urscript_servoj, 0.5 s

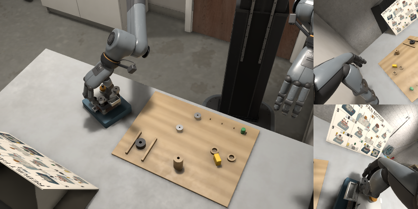R joints -12 58 -10 105 16 -66 77, 471 -520 116, -1 -1 -100, 64 -77 0, 26, tips 16 25 124, 25 67 124, 6 67 125, -13 41 61. L joints 23 8 -25 123 10 -103 17, 522 61 316, 0 0 -100, -93 36 0, 96, tips 17 13 122, 29 -106 123, 6 -107 125, -18 -107 121. Torso joints 776. Base. Camera 1204 -129 1038, -62 -16 -77, -22 98 -3
servoj([-0.2141, 1.0131, -0.1802, 1.8346, 0.2834, -1.1572, 1.3437]) # right
rq_move(187) # right
set_thumb([0.016, 0.025, 0.124]) # right
set_index([0.025, 0.067, 0.124]) # right
set_middle([0.006, 0.067, 0.125]) # right
set_ring([-0.013, 0.041, 0.061]) # right
servoj([0.4088, 0.1350, -0.4288, 2.1522, 0.1778, -1.7957, 0.3040]) # left
rq_move(0) # left
set_thumb([0.017, 0.013, 0.122]) # left
set_index([0.029, -0.106, 0.123]) # left
set_middle([0.006, -0.107, 0.125]) # left
set_ring([-0.018, -0.107, 0.121]) # left
set_torso([0.776])
set_base([0.000, 0.000, 0.0000])

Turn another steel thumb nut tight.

servoj([-0.3111, 1.3830, -0.2380, 1.8018, 0.8853, -0.5085, 0.5604]) # right
set_thumb([0.017, 0.026, 0.124]) # right
set_index([0.025, 0.068, 0.124]) # right
set_ring([-0.013, 0.040, 0.066]) # right
servoj([0.4093, 0.1353, -0.4263, 2.1504, 0.1797, -1.7947, 0.3027]) # left
set_base([0.000, 0.000, -0.0002])
